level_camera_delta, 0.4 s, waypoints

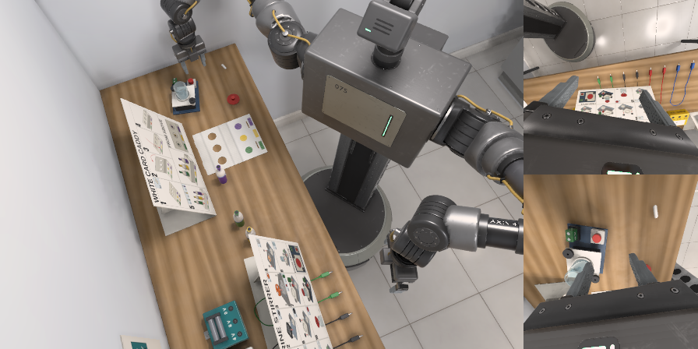R -331 1198 1017, -1 100 0, 88 0 47, 64. L 265 1011 206, 0 100 0, -2 0 -100, 110. Base. Camera 1338, -5 91 42, 100 6 0

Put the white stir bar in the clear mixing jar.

R560529572500488500500 L500500500 B500500500
